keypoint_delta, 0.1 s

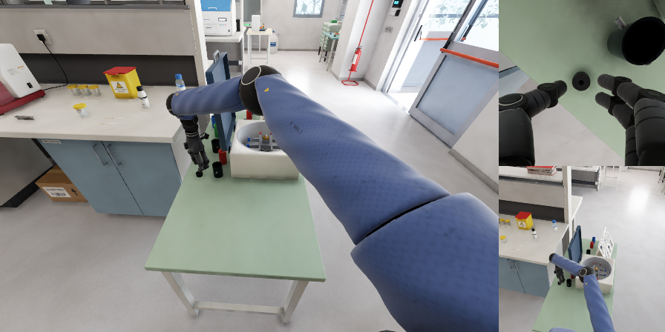R -265 667 798, 0 100 0, 66 0 -75, 44, tips 0 -34 176, 15 32 178, -15 32 178. Base. Head -11 40. Camera 739, 0 65 76, 100 0 0

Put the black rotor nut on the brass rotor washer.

R494516497498500504504501497t500500500i500500500m500500500 B500500500 E501500
